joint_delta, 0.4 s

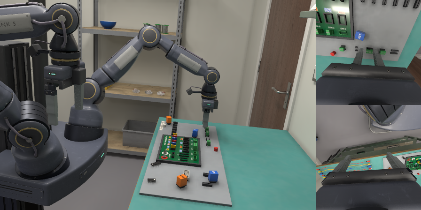R joints -35 -26 -11 115 -23 99 24, 219 -261 282, 0 0 -100, 0 100 0, 110. L joints 11 39 -5 73 -18 64 -2, 547 368 72, 0 0 -100, -11 99 0, 31. Torso joints 501. Base. Camera 571 -862 526, -19 93 -30, 97 22 7

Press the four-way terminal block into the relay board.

R500500500501500500500500 L564548500405513523425500 B500500500
